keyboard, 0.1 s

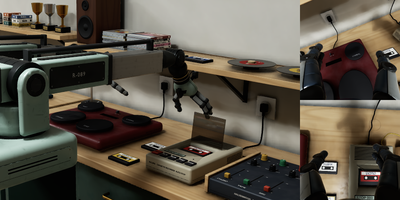R 172 491 1784, 34 87 36, 78 -5 -63, 112, tips 0 -65 145, 12 63 147, -12 64 147. L -122 429 1934, 65 57 50, 45 25 -86, 126, tips 0 75 145, 12 -74 147, -12 -74 147. Camera 651, 1 25 97, 100 -2 0

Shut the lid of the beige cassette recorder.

R> a14 f1 s16 j1
